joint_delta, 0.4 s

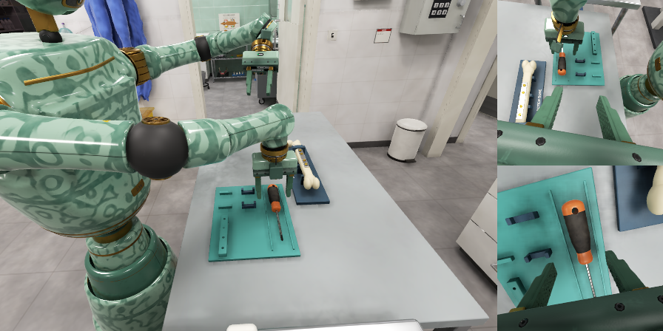R joints 93 -3 -100 58 -119 95 -69, 541 37 908, 1 -1 -100, 98 21 1, 70. L joints 101 67 -79 98 157 -97 -27, 472 258 1126, 0 -66 -75, -100 0 0, 50. Torso joints 320. Base. Camera 572 -495 1345, -15 82 -54, 99 16 -3

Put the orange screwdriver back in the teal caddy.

R577547521649518560567500 L500500500499500500500500 B500500500
